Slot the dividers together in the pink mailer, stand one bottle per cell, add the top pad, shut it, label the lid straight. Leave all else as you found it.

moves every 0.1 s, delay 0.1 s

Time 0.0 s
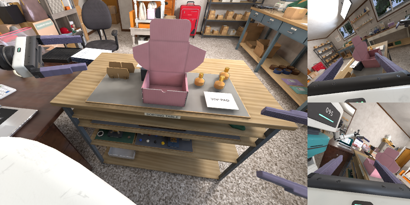C544 R557560288410507543538465586128e595599202 L439544362591507540536533412128e387584276 E530544

hold
B501500503
B502500512
B505500525
L499500500 B507500537
R499500501 B509500547
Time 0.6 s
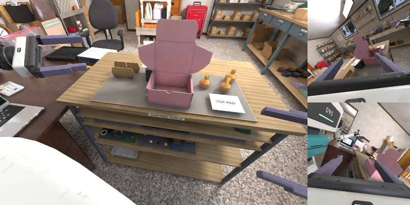C544 R557560288410507543538465586128e595599202 L439544362591507540536533412128e387584276 E530544

L499500500 B511501556
B513501564
L499501500 B514501570
B514501573
R500500500 B514501575
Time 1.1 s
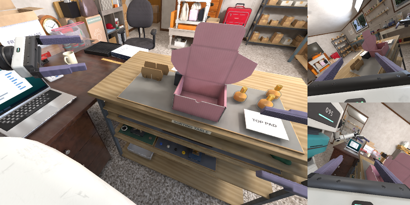C544 R557560288410507543538465586128e594599199 L439544362591507540536533412128e388584278 E530544

B514501575
B514501572
B513501568
R500500500500500500500 B512501562
B511500554
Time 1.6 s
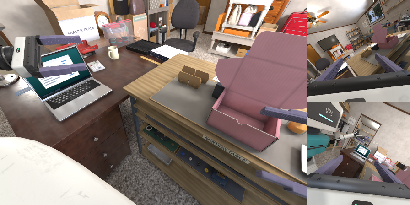C544 R557560288410507543538465586128e594599199 L439544362591507540536533412128e388584278 E530544

B509500544
B506500533
L501500500 B504500522
R501500499
L502499501 B507500494
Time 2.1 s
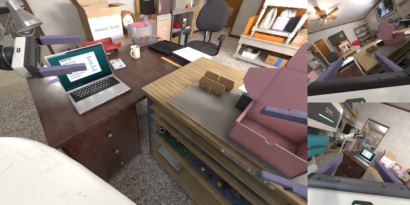C544 R557560288410507543538465586128e595599202 L439544362591507540536533412128e387584276 E530544

B519500477
R502501501 L502501502 B533499460
L503502502 B545498447
B551497440
R501500500 L502500501 B552497439
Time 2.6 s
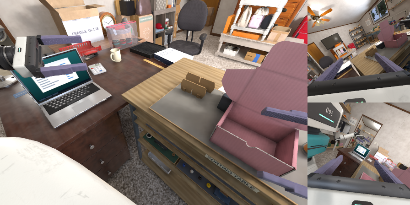C544 R557560288410507543538465586128e594599202 L440544362591507540536533412128e384584271 E530544

B547498444
B538499454
B525499470
L497499498 B510499488
R498499499
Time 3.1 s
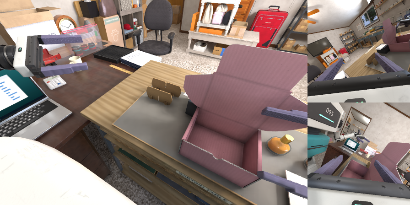C544 R557560287410507543538465586128e595599202 L440544362592507540535533412128e386584276 E530544

hold
hold
hold
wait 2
E492502
E468506
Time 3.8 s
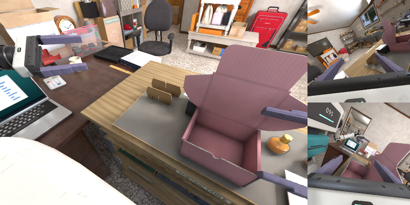C544 R557560288410507543538465586128e595599202 L439544362591507540536533412128e387584276 E530544

E436513
E408518
E397521
E405519
E432514
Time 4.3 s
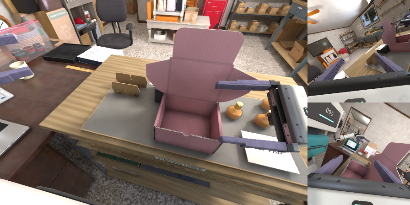C548 R535559304401507510507465593128e599598237 L399542335573507568563533429128e378583236 E510547

hold
hold
hold
hold
hold
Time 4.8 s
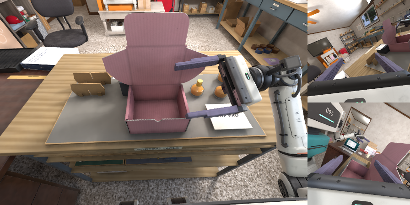C551 R517558311401507486485465593128e595597261 L377542309555507583578533446128e381582208 E497550

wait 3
L500501503500500501500
L500503508501499503500
L499504513502498506500
L499505517503498509500
L499507522504498511500
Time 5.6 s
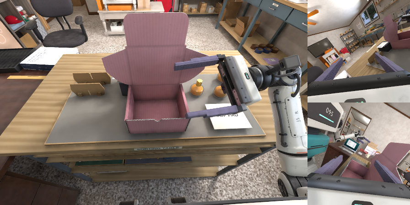C551 R517558311401507486485465592128e595597261 L377543314552509585576541449128e380581210 E497550

L499509526505497513500e499502513
L500509529505496516500e499502515
L501509533506496519500e497500515
L500509536507496522500e496498515
L500508538508496525500e496497517
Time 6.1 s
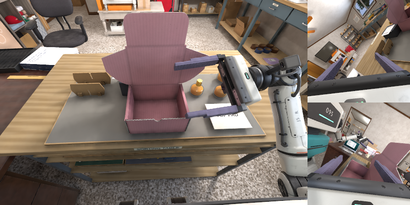C551 R517558311401507486485465593128e595597261 L377548332543516589560569459128e378581218 E497550

L502506539509497529500e497496518
L503504540510497533500e496495519
L504502540511497536500e496494519
L505498539512498539500e496493519
L507493538513499542500
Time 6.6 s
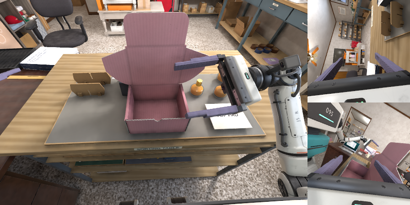C551 R517558311401507486485465593128e595597261 L379550354527520594506597478128e376578229 E497550

L510489537515499545500
L513485535516500547500
L517480531516501549500
L522477528517501552500e496486518
L527474524519502554500e496485516
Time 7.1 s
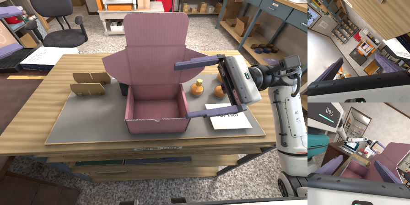C551 R517558311401507486485465592128e595597261 L387541372513509599424565505128e373571240 E497550

L532473519520502554500e496485514
L536475514520503555500e496484514
L541477509521503555500e495483511
L543480505522503555500e495482509
L543485501523504556500e496482508
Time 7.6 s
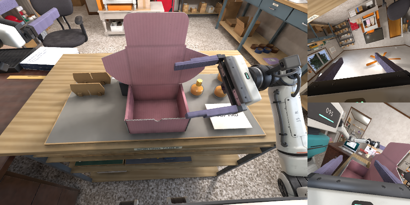C551 R517558311401507486485465593128e595597261 L408528380521486597409461514128e371562247 E497550

L540490499524503558500
L535496497525502558500
L530503497525502557500
L522509497525501554500
L515514498524501551500
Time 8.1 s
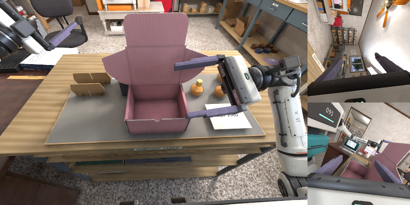C551 R517558311401507486485465593128e595597261 L426527378546479586495402480128e370553250 E497550

L510519498522502548500e498488503
L506522499520503545500e498487503
L501525499518503541500e498488501
L498526498516503538500e499491502
L496526498514504535500e499492501
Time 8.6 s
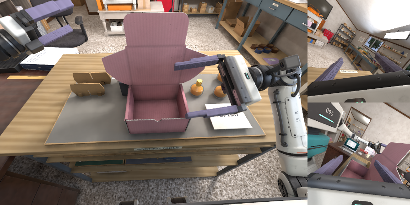C551 R517558311401507486485465592128e595597261 L428539378562495578563444446128e369548252 E497550

L494526498512504531500e499492501
L492523498510504527500e499492501
L492521498508504523500e499493500
L492518498506504518500
L493515498504503514500
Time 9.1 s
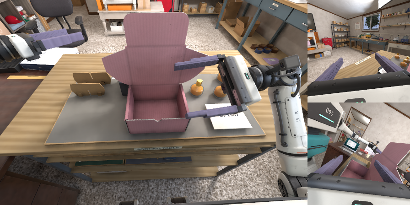C551 R517558311401507486485465593128e595597261 L424552377566512574575490435128e368544252 E497550

L495511499503502511500
L497506500502501506500
L499503500
L500501499500500501500
hold
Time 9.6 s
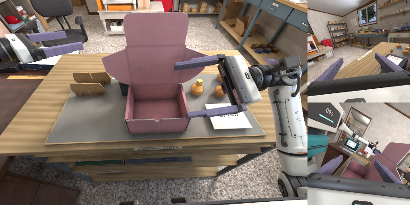C551 R517558311401507486485465592128e595597261 L423555376566517573574500433128e368544252 E497550

L500499500
L500500500500500500460
L501506497498504503460
L502513491495509509460
L503517488493513515500
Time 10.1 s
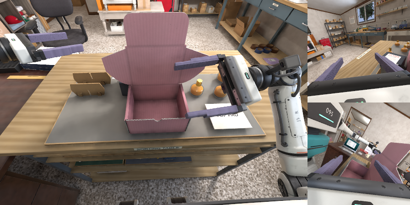C551 R517558311401507486485465593128e595597261 L423558374569524568569503428114e369543254 E497550

L503519486491517520460
L502519486490519522460
L500518486489520523460e517479532
L499516487489520523465
L498513489490519523500
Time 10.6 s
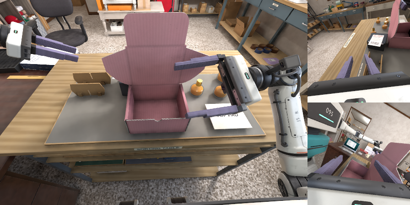C551 R517558311401507486485465592128e595597261 L424567368571559538541510409037e374536265 E497550

L498513490490519522500
L497511491490519522500
L498511493491516518500
L500511496494511513500
L501512498497506507500
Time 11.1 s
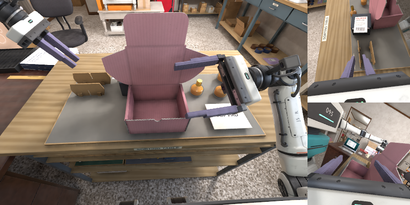C551 R517558311401507486485465593128e595597261 L423574363549587503505501400030e395525286 E497550

L503511499
L503509500
L501504500
L500500500
hold
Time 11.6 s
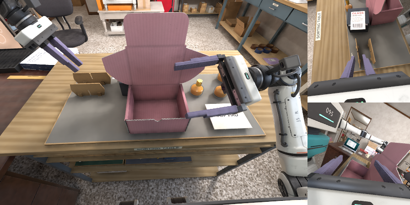C551 R517558311401507486485465592128e595597261 L423577363547588501503500400030e395527287 E497550

hold
hold
L504509501
L507518502500499500500
L507520502
L505517501500499500500
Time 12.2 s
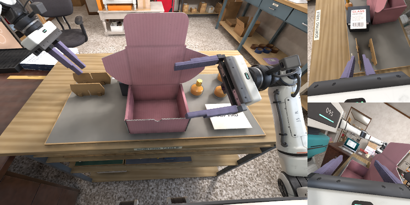C551 R517558311401507486485465593128e595597261 L426583363547588502504500400030e395529287 E497550

L505513501
L504511501500499500470
hold
hold
L500500500
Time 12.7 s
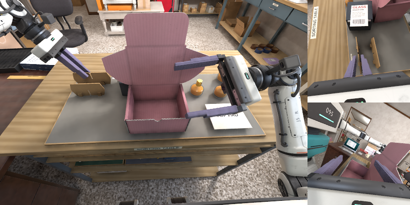C551 R517558311401507486485465592128e595597261 L427588364547588502505500400003e395531287 E497550

hold
hold
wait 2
L500487499
L500473496
L500466483
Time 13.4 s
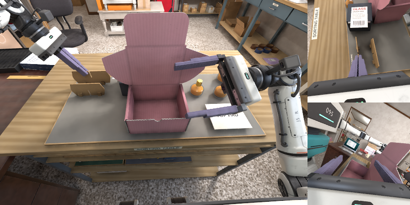C551 R517558311401507486485465593128e595597261 L427582363547588503505500400002e394529286 E497550

L501466469
L503464457e467483467
L507462451499500500500e469484462
L513466449
L521471450499500499500
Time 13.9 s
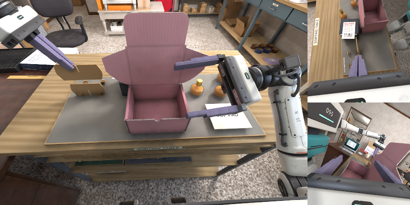C551 R517558311401507486485465592128e595597261 L431563340546589504506501400002e378521269 E497550

L533481453
R501499500500500499460 L543490458
R507497497499502494460 L552497466
R513495495497503489460 L558500474
R514496497494505484500 L563502483e517487521
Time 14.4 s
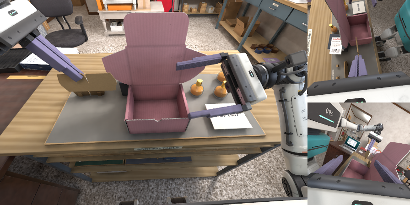C551 R520556310402515488484469594107e600594262 L455557320546589503506501400002e375519264 E497550

R512501500492507479460 L565503493
R511507504492508476460 L566504500500501499500
R512512509492508475460 L565506503
R514519515491508475460 L559507505
R515523520492508476460 L549507505
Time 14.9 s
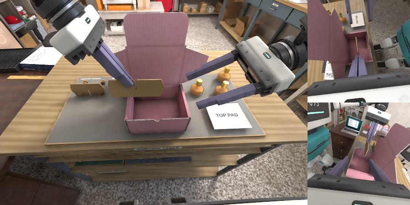C551 R526562314417556496489490599061e612576271 L489560319546589502505500400002e393513282 E497550

R514522519493507480469 L531509504500500499500
R511517514495505485500 L514510503e510498506
R505509508498503492500 L505506501e502499501
hold
R500500500500500500500
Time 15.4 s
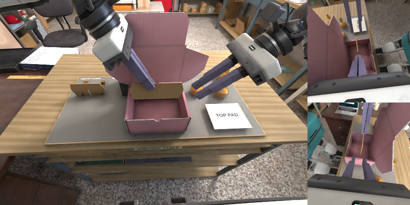C551 R531569320432573497496500600030e612569278 L498564320547588502505500400002e399512286 E497550

hold
L500501500
hold
hold
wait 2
L500512500
